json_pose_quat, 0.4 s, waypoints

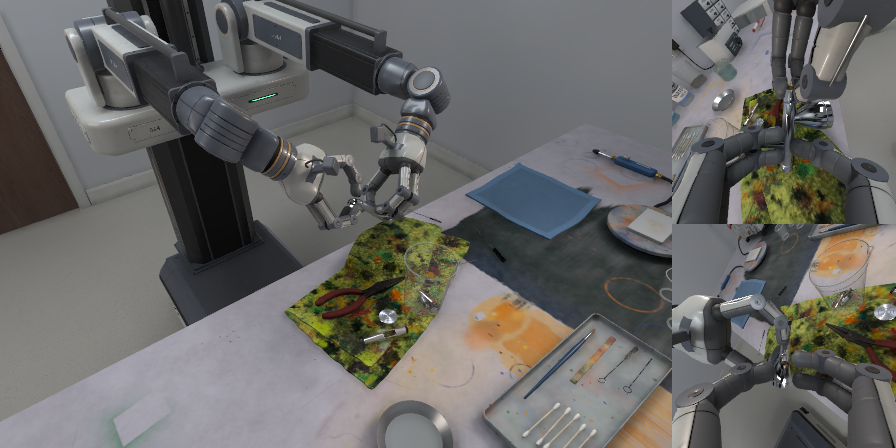R 696 6 128, 25 71 -66, 50 -68 -54, 15, tips 0 -17 129, 12 16 131, -12 15 131. L 718 34 101, 32 -73 -60, -91 -6 -42, 5, tips 0 14 130, 12 -7 131, -12 -7 131. Camera 1149 -351 543, -65 44 -62, 59 81 -3
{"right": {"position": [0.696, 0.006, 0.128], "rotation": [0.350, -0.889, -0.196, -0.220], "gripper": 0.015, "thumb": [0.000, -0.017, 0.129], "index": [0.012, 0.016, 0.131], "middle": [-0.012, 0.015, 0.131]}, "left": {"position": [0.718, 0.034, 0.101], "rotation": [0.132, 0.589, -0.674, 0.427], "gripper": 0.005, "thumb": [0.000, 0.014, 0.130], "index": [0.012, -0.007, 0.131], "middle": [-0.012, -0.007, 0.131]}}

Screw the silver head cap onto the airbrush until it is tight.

{"right": {"position": [0.700, 0.002, 0.126], "rotation": [0.230, -0.722, -0.556, -0.342], "thumb": [0.000, -0.016, 0.129], "middle": [-0.012, 0.016, 0.131]}, "left": {"rotation": [0.134, 0.592, -0.669, 0.428], "gripper": 0.000, "thumb": [0.000, -0.004, 0.118], "index": [0.012, 0.008, 0.120], "middle": [-0.012, 0.011, 0.118]}}
